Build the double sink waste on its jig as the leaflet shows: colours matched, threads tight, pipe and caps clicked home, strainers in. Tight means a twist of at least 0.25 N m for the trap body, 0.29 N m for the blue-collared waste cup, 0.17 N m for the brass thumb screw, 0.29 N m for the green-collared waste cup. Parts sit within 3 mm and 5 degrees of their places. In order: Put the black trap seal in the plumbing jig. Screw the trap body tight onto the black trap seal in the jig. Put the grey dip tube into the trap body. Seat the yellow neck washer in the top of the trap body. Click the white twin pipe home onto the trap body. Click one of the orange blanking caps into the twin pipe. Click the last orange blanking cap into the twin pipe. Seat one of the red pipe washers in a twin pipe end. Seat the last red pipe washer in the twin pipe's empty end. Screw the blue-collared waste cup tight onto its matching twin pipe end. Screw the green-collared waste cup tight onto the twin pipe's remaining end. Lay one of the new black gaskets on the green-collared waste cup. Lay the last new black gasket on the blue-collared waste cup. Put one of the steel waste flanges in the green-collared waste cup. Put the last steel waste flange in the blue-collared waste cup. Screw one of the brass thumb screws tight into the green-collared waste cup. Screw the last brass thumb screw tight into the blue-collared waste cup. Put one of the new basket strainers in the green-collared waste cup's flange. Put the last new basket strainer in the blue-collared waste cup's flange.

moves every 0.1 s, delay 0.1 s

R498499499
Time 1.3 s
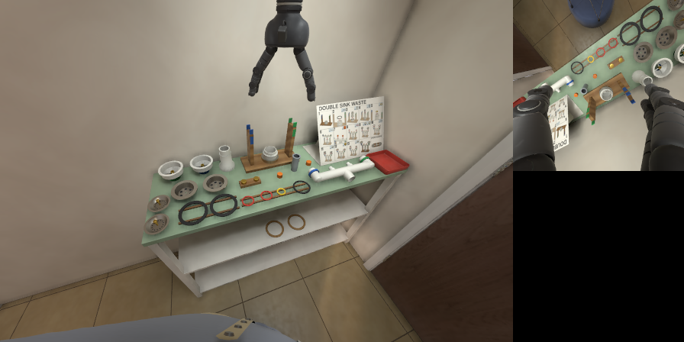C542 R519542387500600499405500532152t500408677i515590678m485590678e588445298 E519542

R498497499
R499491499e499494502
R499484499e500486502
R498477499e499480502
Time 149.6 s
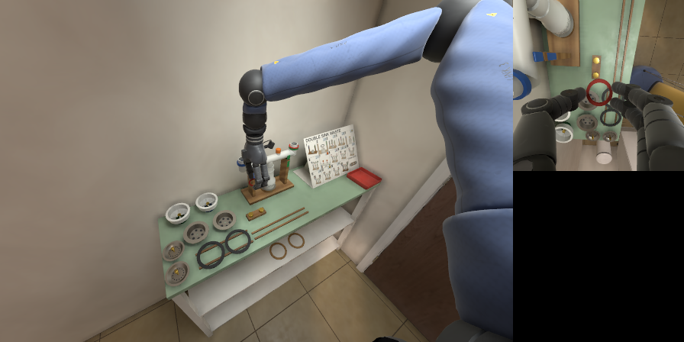C538 R497611385500600500548500412042t500467676i515532678m485532678e597491358 E492538

R489468535
R487475536
R486480538
R485488538
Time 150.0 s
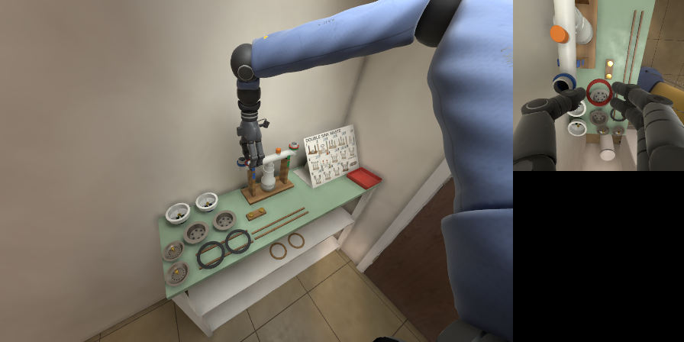C538 R492600402500600499548499412042t500467676i515532678m485532678e589487358 E492538

R486494536e475501507
R488499530e477503507
R490501522502500500500e482504506
R494501511
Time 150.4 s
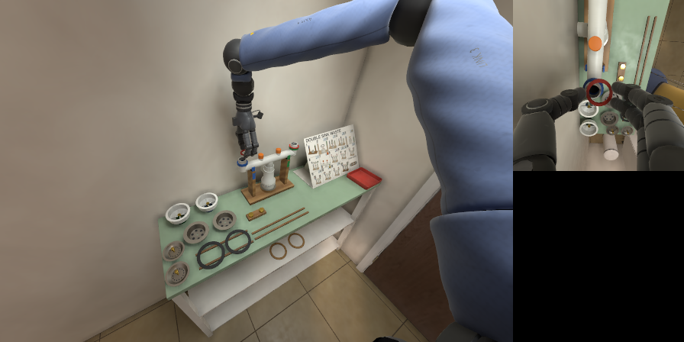C538 R487599415500600499548499412042t500467676i515532678m485532678e579487360 E492538

hold
hold
hold
hold
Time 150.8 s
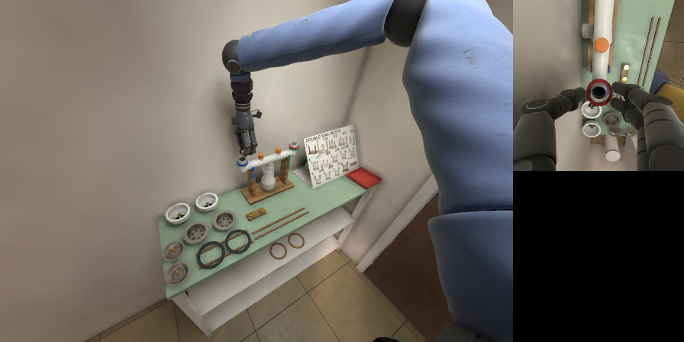C538 R487599416500600500548501412042t500467676i515532678m485532678e579487360 E492538

hold
hold
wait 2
R495503497
R491509495499500500500
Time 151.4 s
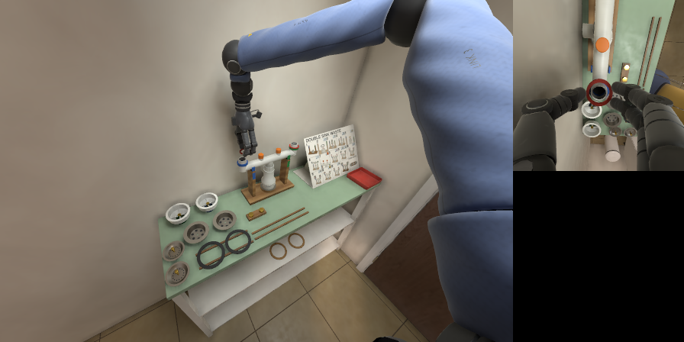C538 R487599416500600501548501412042t500467676i515532678m485532678e578488361 E492538

R491512494
R493513495499500501500
R495513497
R497512498
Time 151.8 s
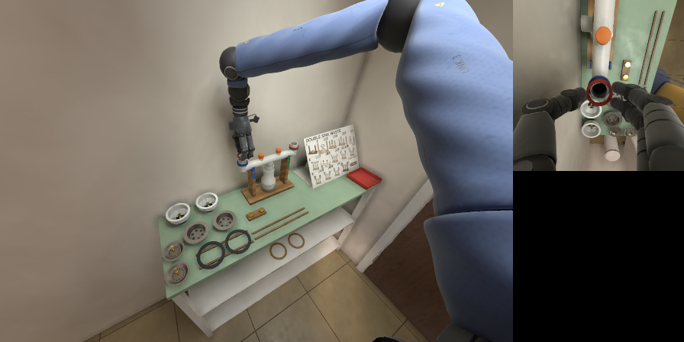C538 R484605414499600499548500412042t500467676i515532678m485532678e577492363 E492538

R498506498
R499501498
hold
hold
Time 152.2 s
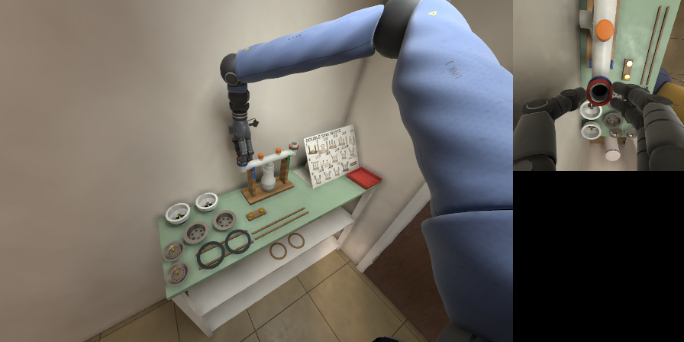C538 R483608414499600499548500412042t500467676i515532678m485532678e577493363 E492538

hold
Rt500499500i500501500m500501500
Rt500495500i500505500m500505500
Rt500492500i500508500m500507500
hold
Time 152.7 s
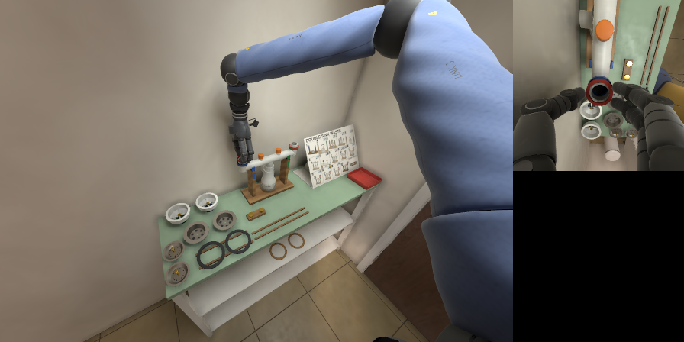C538 R483608414499600499548500412050t500463676i515535678m485536678e577493364 E492538

hold
hold
Rm500501500
hold
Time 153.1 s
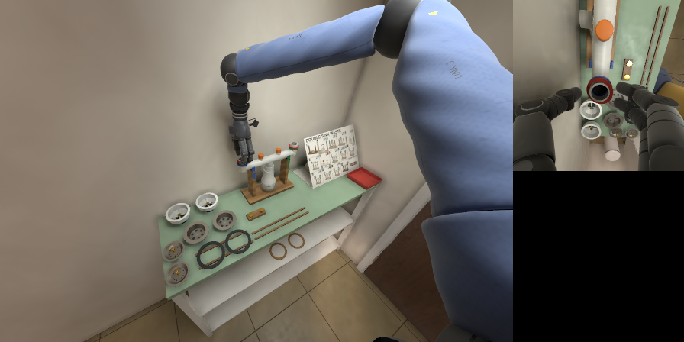C538 R483608414499600499548500412057t500459676i515539678m485539678e577493364 E492538

hold
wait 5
R498490498t500492500i500508500m500508500
R497483496t500484500i500516500m500516500
R490482488500503499500t500477500i500523500m500523500
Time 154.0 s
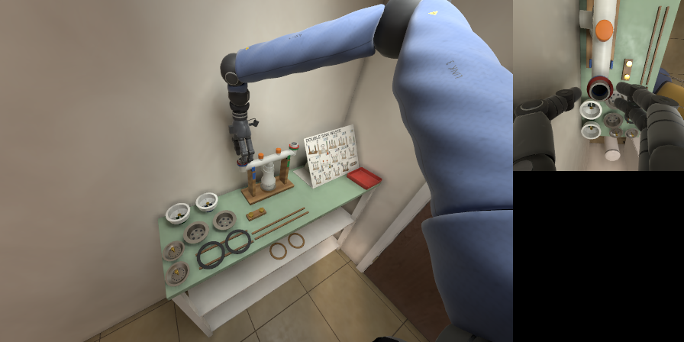C538 R483606414499600499548500412065t500456676i515543678m485543678e577491362 E492538

R483486481500507499500t500476500i500525500m500525500e487487495
R478494479500510500500t500483500e482484494
R477503479499512500500i500509499e483495500
R476513480499514500500
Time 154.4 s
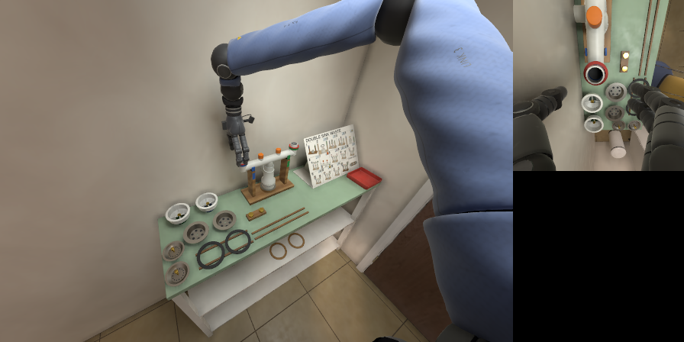C538 R476602407499600499537499407116t500430677i515569679m485569678e571486361 E492538

R475521482500516500500
R473528484500519500500
R471533486500523500500
R468540488500526500500
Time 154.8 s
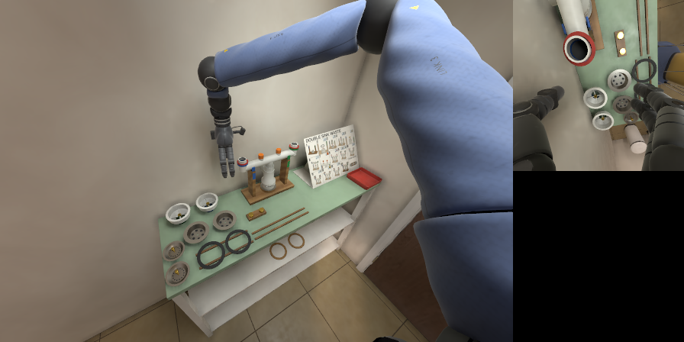C538 R465612400499600499511499401119t500428677i515570678m485570678e563496366 E492538

R466545490500528500500e470540517
R463550492500529500500e466542515
R463551494500528500500
R465548497501524500500
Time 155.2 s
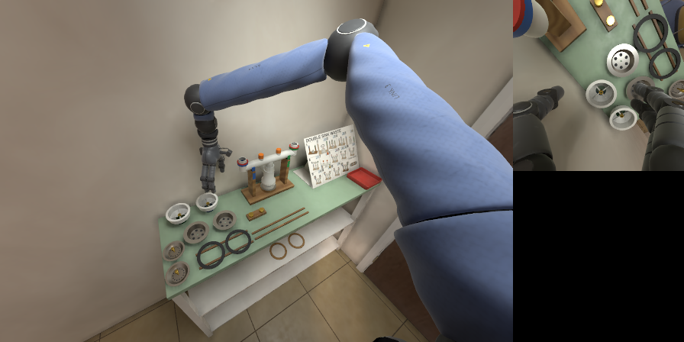C538 R451633397500600498469499405119t500428677i515570678m485571678e548513373 E492538

R468542499501518500500
R476531499501510501500
R484520499501505501500
R492509500
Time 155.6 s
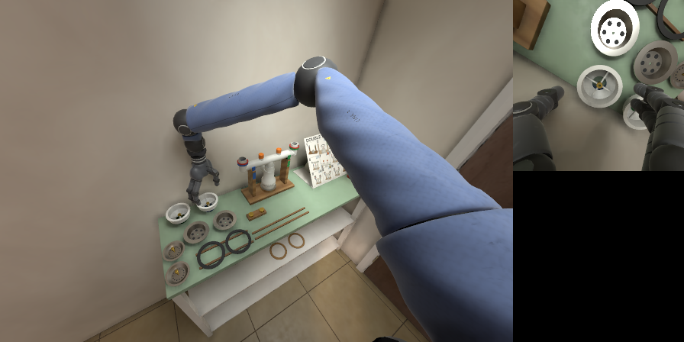C538 R439649396500600499448499415119t500428677i515570678m485571678e538525375 E492538

hold
hold
hold
hold
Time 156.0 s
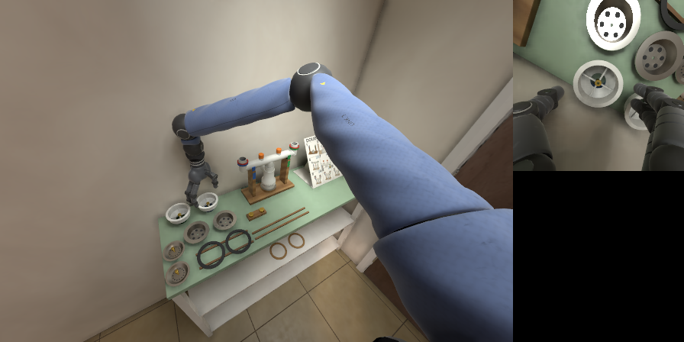C538 R437651396499600499447499415119t500428677i515570678m485571678e537526375 E492538

hold
hold
R500509499
R500519500e495512502
R500524500
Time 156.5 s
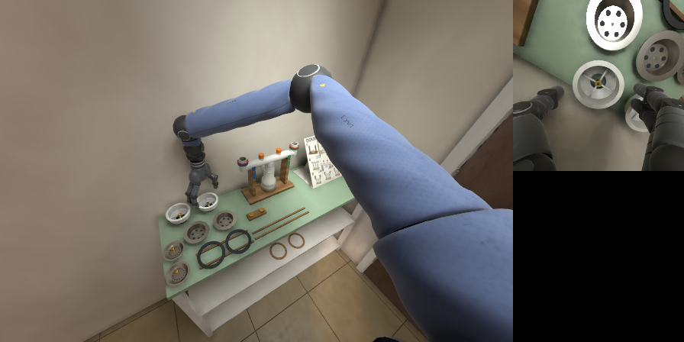C538 R438656397500600499447499415119t500428677i515570678m485571678e537529375 E492538

R500521500501500499500
R501518499
R499512499
R499506499
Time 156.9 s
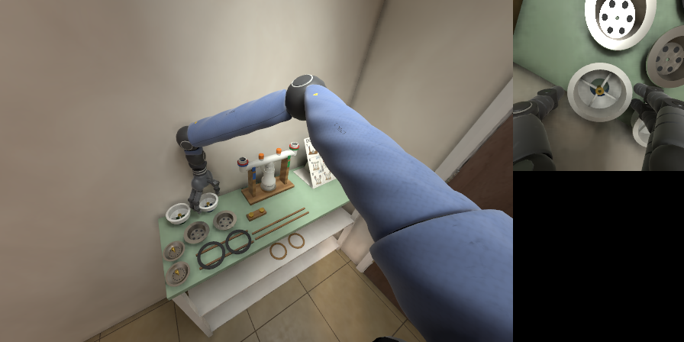C538 R438664397501600499447500415119t500428677i515570678m485571678e535534376 E492538

hold
hold
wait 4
Rt500507500i500495500m500495500
R499498499500499501500
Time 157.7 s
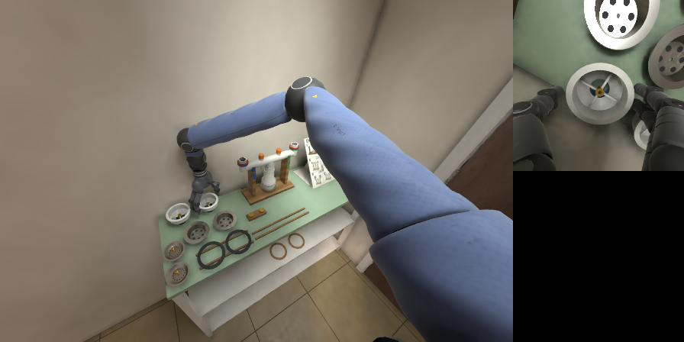C538 R438665397500600500447500415118t500429677i515569678m485570678e535534376 E492538

Ri500494500
Ri500494500m500495500
Ri500494500m500495500
Ri500494500m500495500
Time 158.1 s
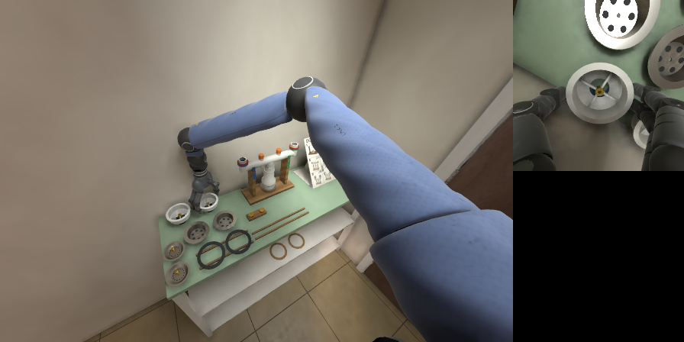C538 R438664397499600500448499414105t500435677i515562678m485563678e536534376 E492538

Rt500502500i500494500m500495500
Rt500503500i500494500m500495500
Rt500499500i500499500m500495500
R500497499m500495500
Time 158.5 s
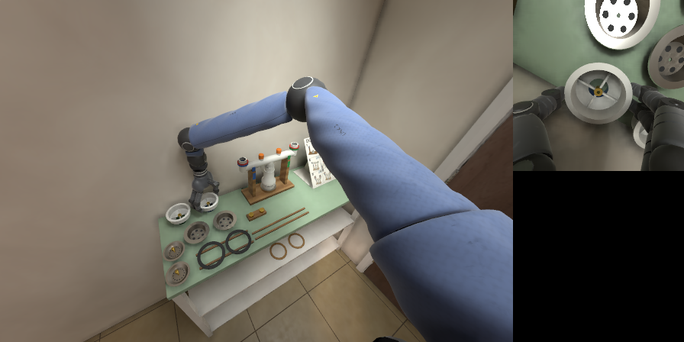C538 R438664397499600500448499414100t500435677i515558678m485558678e536534376 E492538

R500490499m500499500
R500482498t500507500i500496500m500499500
R504477496501497500500t500512500i500493500m500496500
R511474494500491500500t500514500i500491500m500493500e509478497
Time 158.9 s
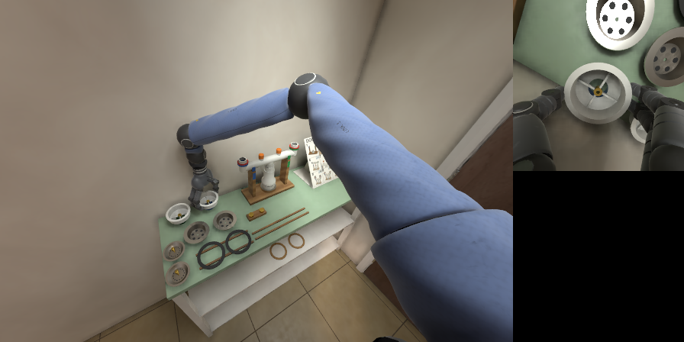C538 R439658396499600500450500414099t500436676i515558678m485557678e538530376 E492538

R521465491500479499500t500511500i500491500m500492500e519467495
R528455489500467499500t500512500i500489500m500490500e527459493
R531452488500459500500e530455490
R530455488499455499500m500491500e527454487
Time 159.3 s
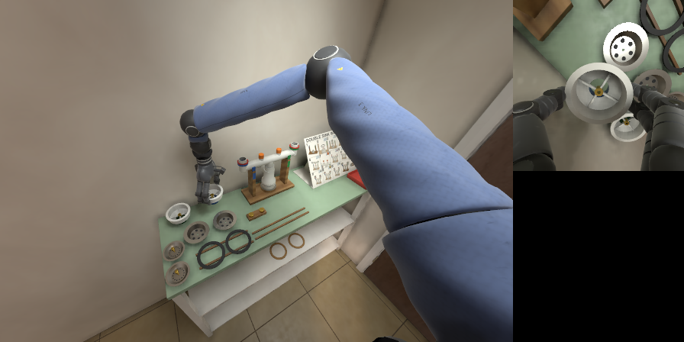C538 R450641393499600501492501400097t500438676i515557678m485556678e549512372 E492538

R527459490499453499500e523458486
R525462493499453499500e521461485
R524464494500453499500e520463484
R524465494500453499500e519464482
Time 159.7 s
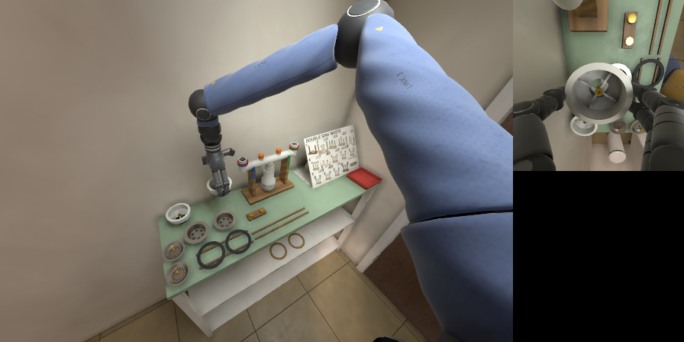C538 R461625390499600500559501419097t500438676i515557678m485556678e559494366 E492538

R524466495499454499500e519465481
R525466497499454499500e518467480
R525467499500454499500e518468479
R526468501500455499500e518470479
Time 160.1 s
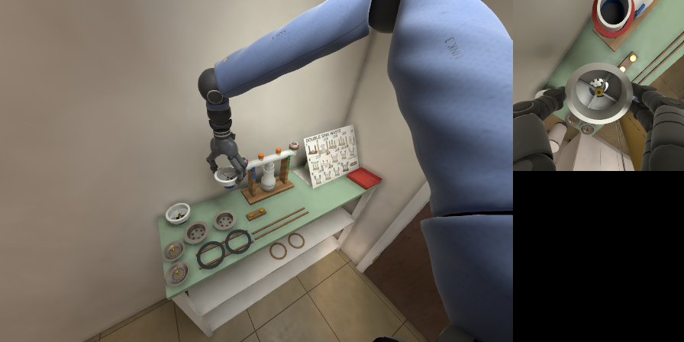C538 R473611389500600500597500476097t500438676i515557678m485556678e568478356 E492538

R527468504500457499500e518472479
R528469508500459499500e518474478
R528472513499463500500e515479481
R526476517499469500500e516489488
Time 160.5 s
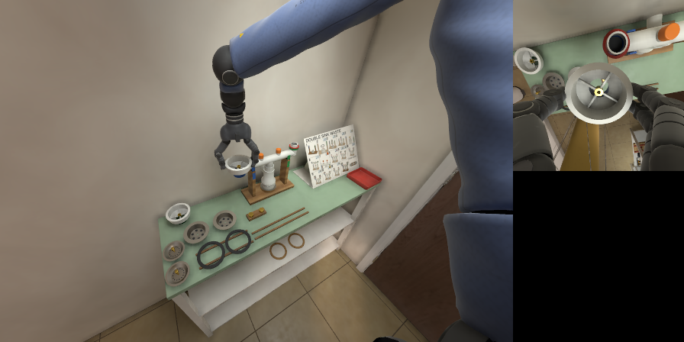C538 R485598393500600500593500536097t500438676i515557678m485556678e576466347 E492538

R522482518500479499500e518503499
R517489515500489499500
R509494509500496499500
hold
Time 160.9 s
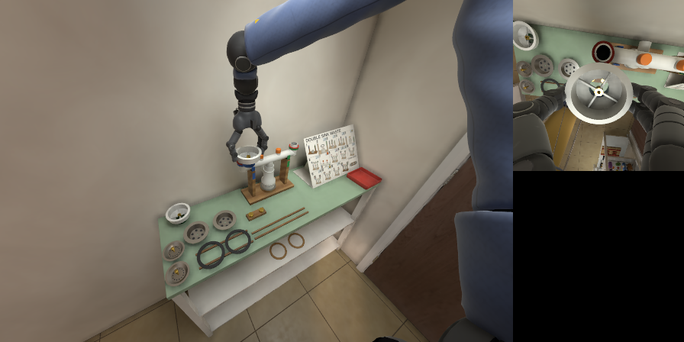C538 R492593399500600499583501555097t500438676i515557678m485556678e581466345 E492538

hold
hold
hold
hold
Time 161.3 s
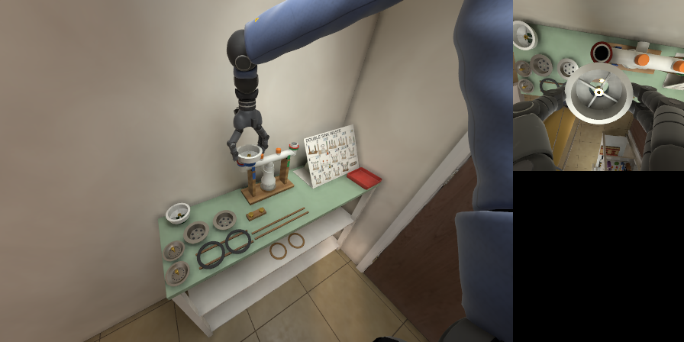C538 R493593399501600500584500555097t500438676i515557678m485556678e581466346 E492538

hold
hold
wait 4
R498499498
hold
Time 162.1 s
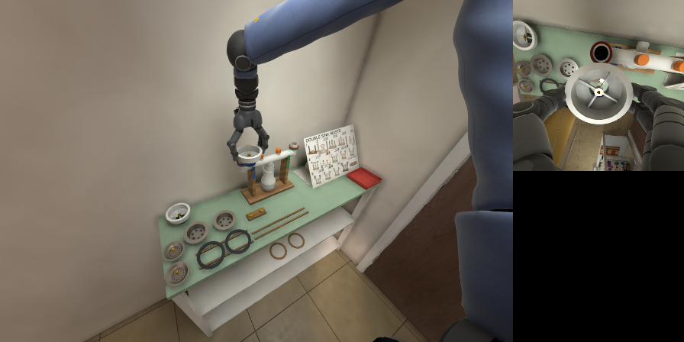C538 R492593399501600500584500555097t500438676i515557678m485556678e581466345 E492538

R499499499
hold
R498499500
R492499509500499501500
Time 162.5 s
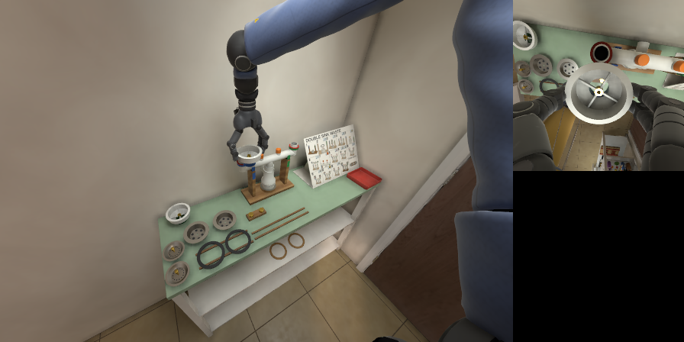C538 R492593400501600500584500555097t500438676i515557678m485556678e581466346 E492538

R486499520
R483499527500500501500
R482500526500500501500
R486502519500500501500
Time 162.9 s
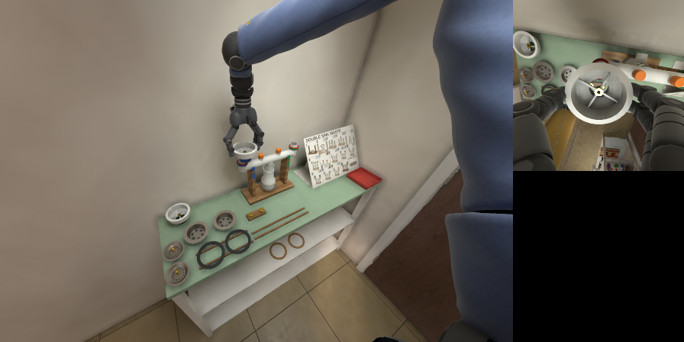C538 R486593410499600498583502556097t500438676i515557678m485556678e573469350 E492538

R491505512
R496509505
R498512501
R499508499
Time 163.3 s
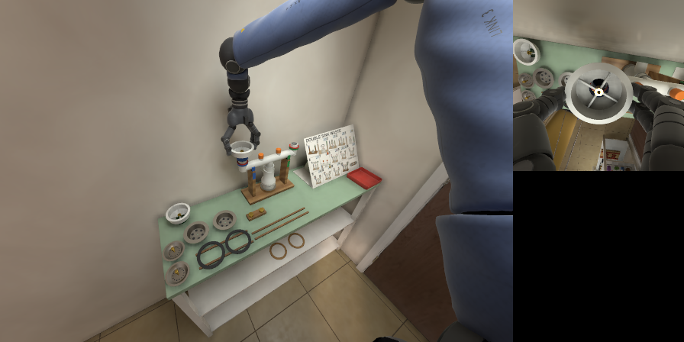C538 R484598414498600498583502556097t500438676i515557678m485556678e570472352 E492538

R499502499
hold
hold
R499500499500518500500
R499500499500535500500
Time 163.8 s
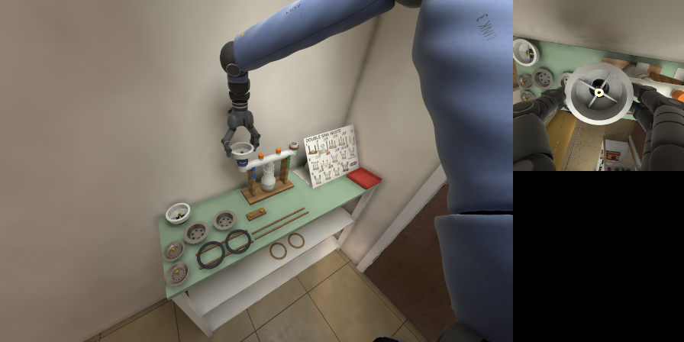C538 R484598414498600499585502553096t500438676i515557678m485556678e571474354 E492538

R499500499500544500500e512523514
R499500499500548500500
R499500499500551500500
R499500499500551500500
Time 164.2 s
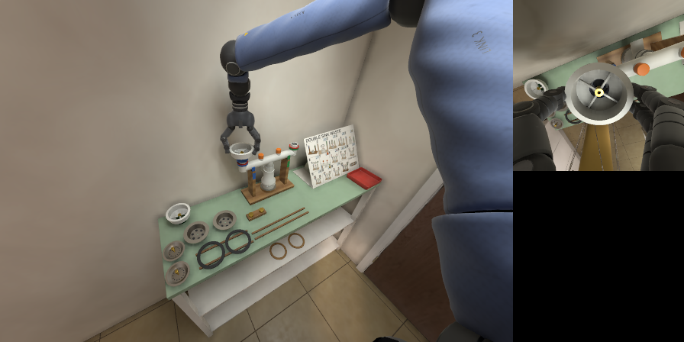C538 R483599414497600500599503488096t500438676i515557678m485556678e577482358 E492538

R499500499500550500500e504517509
R499500499500550500500
R499500499500550500500e502515508
R499500499500550500500
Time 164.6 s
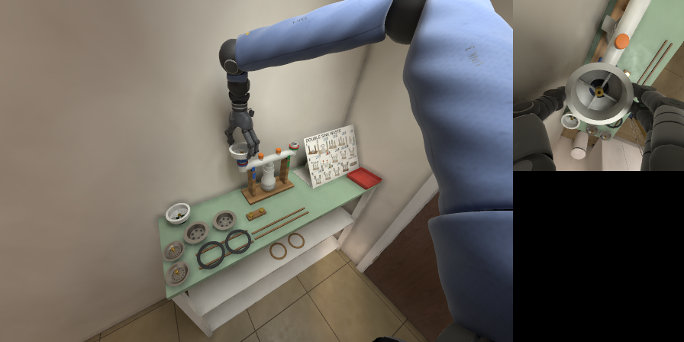C538 R483599414498600502564503424096t500438676i515557678m485556678e579488361 E492538

R499500499500550500500
R500500499500550500500e500514507
R500500499500550500500
R500500499500550500500
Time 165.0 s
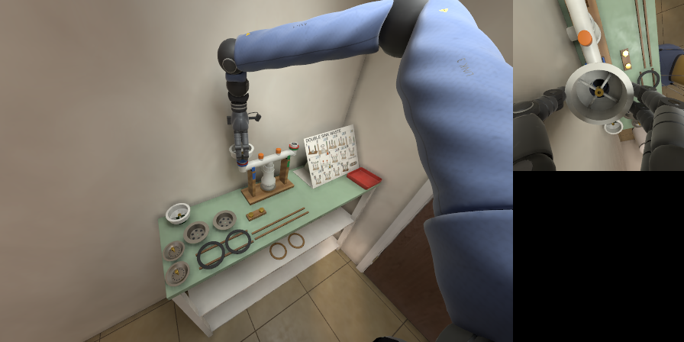C538 R483599414500600503495503400096t500438676i515557678m485556678e579494364 E492538

R500500499500550500500e498513506
R500500499499548500500
R500500499500546500500e496505503
R500500498500544500500e496501502
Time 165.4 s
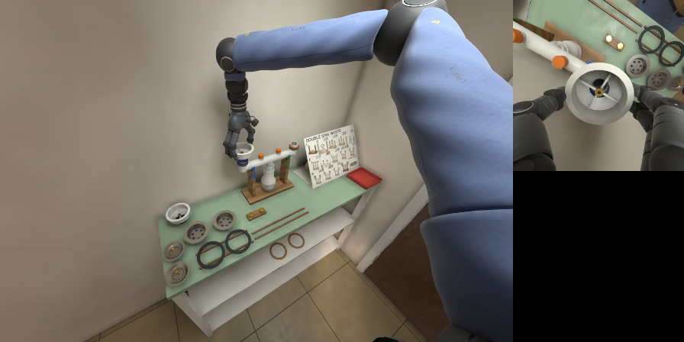C538 R484599414501600502429502429095t500438676i515557678m485556678e579497365 E492538

R499500498500544500500e494493498
R499500498500544500500
R500499498500543500500e499507503
R500500499499543501500e500506503
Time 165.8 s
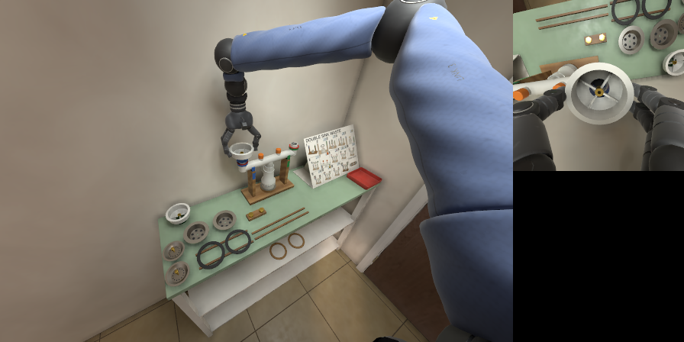C538 R484599414503600501401503488095t500438676i515557678m485556678e578496365 E492538

R499500498500545501500e498497499
R499499498500547500500
R499499498500548500500e500505502
R499500499500546501500e498488495
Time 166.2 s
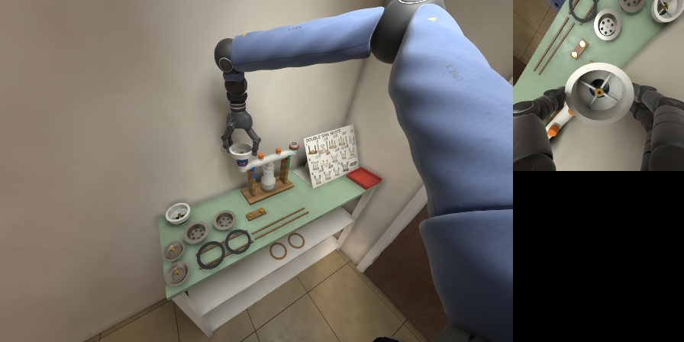C538 R484599414503600499416503554095t500438676i515557678m485556678e577496365 E492538

R499499498500541501500e497484493
R499499498500526500500
R499499499500510500500
hold
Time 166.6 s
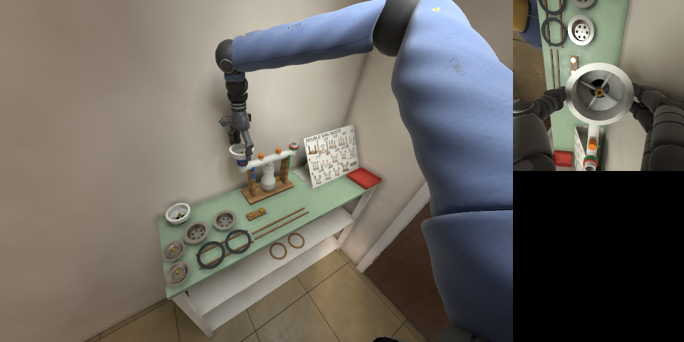C538 R484599414502600498452503588095t500438676i515557678m485556678e576492363 E492538

hold
R499499498502499501500t500509501i500492500m500494500e503497498
R499499498503499502500t500503500i500497500m500498500e505493496
Rt500499500i500501500m500501500e503493496
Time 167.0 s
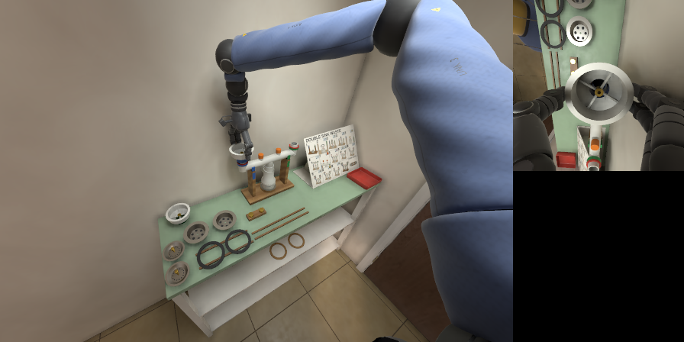C538 R484599414501600499452501588096t500438676i515557678m485556678e577490362 E492538

R499499498501496501500t500498500i500502500m500502500e500493496
R499498499501481501500t500497500i500503500m500503500
R500497498501466500500t500496500i500504500m500504500e497490495
R500497498500459500500t500494500i500507500m500509500
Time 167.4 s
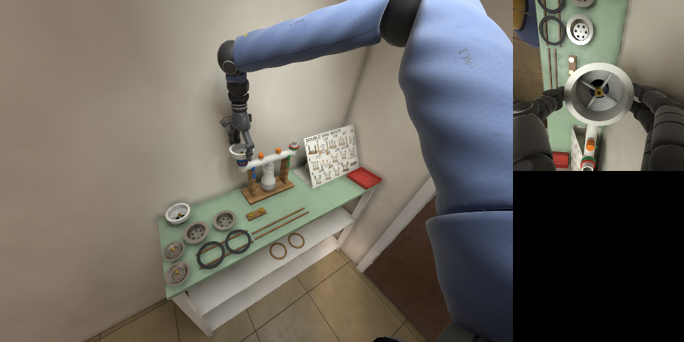C538 R484599414500600500436500577101t500435676i515560678m485559678e576485360 E492538

R499498498500458500500t500497500e494489495
R499499499500457500500t500500501i500503500m500504500e496495498
R499497499501455500500t500501500
R500498500501453500500
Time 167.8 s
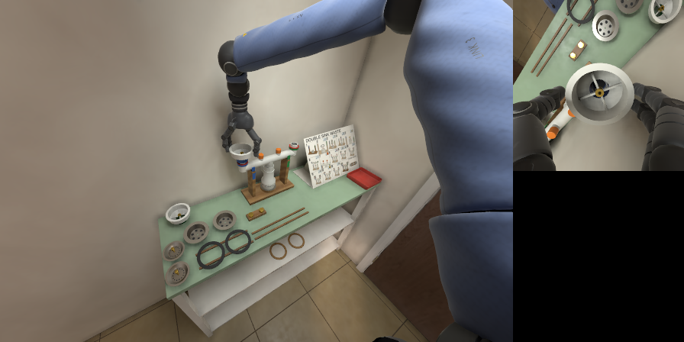C538 R484599414500600500403500523111t500432677i515565678m485566678e575481358 E492538

R500498499500451500500e490488493
R499498499500450499500
R498498499501450500500
R498499500501450500500e488486493
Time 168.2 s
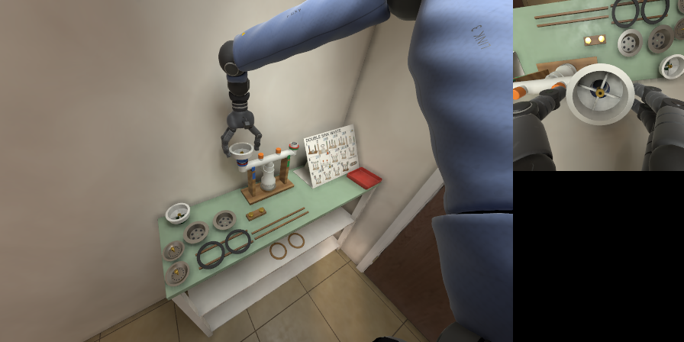C538 R484598414500600500413500451110t500433676i515565678m485566678e571475354 E492538

R499499500500449500500
R498498499500449500500e485486491
R498498499501450500500
R498498499501449500500
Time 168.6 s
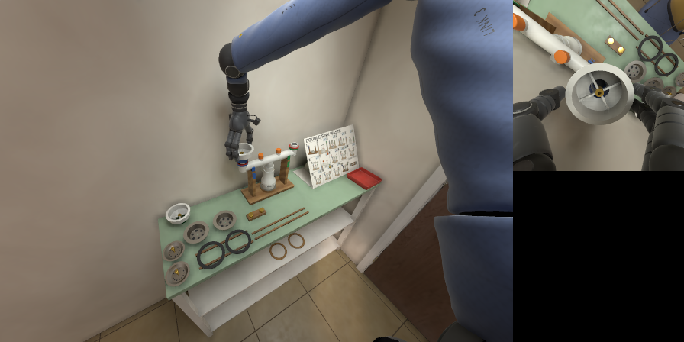C538 R484599414500600499472499404110t500433676i515565678m485566678e565468349 E492538

R498498499501447500500e482485490
R498499498500447500500
R498498498500448500500
R499499498501448500500e481488488
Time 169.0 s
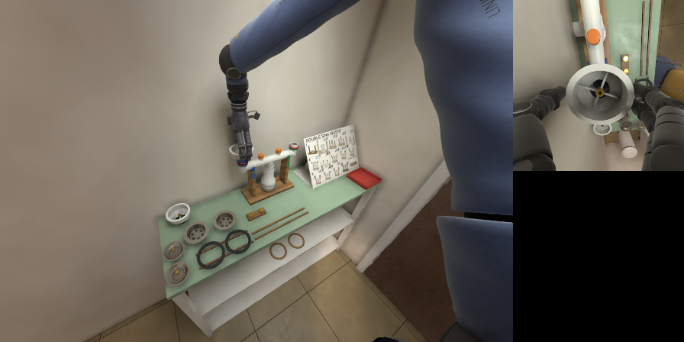C538 R483599414500600499549499413110t500433676i515565678m485566678e558461344 E492538

R499498498501447500500
R498498498500447500500
R498498498500449500500e491497497
R499499498501452500500e499501502
